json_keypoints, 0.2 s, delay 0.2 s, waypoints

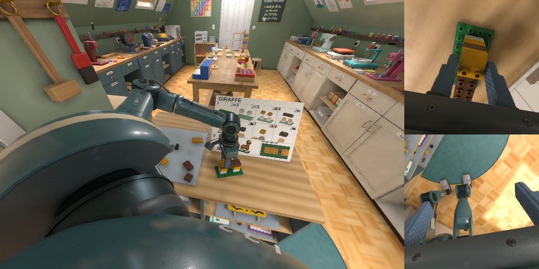R 379 -263 316, 0 0 -100, 0 -100 0, 110. L 403 291 82, 0 0 -100, 51 86 0, 36. Base. Head 50 41. Camera 83 65 574, 48 58 -66, 77 -64 0
{"right": {"points": [379.1, -263.3, 436.0, 379.2, -198.3, 316.0, 379.2, -328.3, 316.0]}, "left": {"points": [402.5, 291.1, 201.5, 417.0, 315.0, 81.5, 388.4, 266.4, 81.6]}, "base": [0.0, 0.0, 0.000], "head": [0.881, 0.720]}

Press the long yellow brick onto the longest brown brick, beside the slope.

{"right": {"points": [379.1, -263.3, 435.7, 379.2, -198.3, 315.7, 379.1, -328.3, 315.7]}, "left": {"points": [403.0, 291.3, 206.9, 420.3, 321.3, 86.7, 385.2, 260.3, 87.0]}, "base": [0.2, -0.2, -0.001], "head": [0.878, 0.721]}
